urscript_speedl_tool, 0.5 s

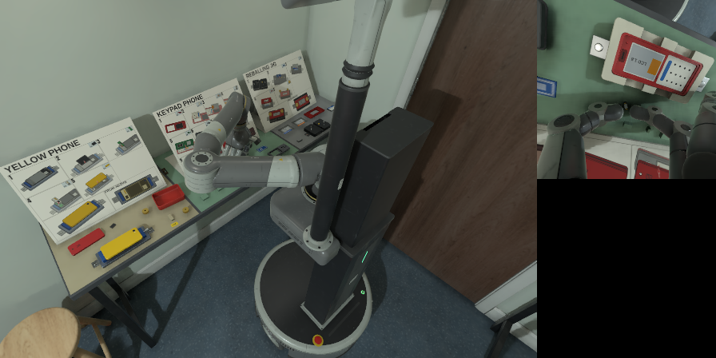R -126 854 950, -3 100 -6, -52 -7 -85, 9, tips 0 -17 158, 30 123 158, 0 15 160, -30 122 160. Base. Camera 859, 0 72 70, 100 0 0

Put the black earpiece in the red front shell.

speedl(in_tool([0.000, 0.000, 0.000, 0.00, 0.00, 0.00]), a=5)
rq_move(255)
set_thumb([0.000, 0.013, 0.000])
set_index([0.000, 0.000, 0.000])
set_middle([0.000, -0.016, 0.000])
set_ring([0.000, -0.002, 0.002])
set_base([0.000, 0.000, 0.000])
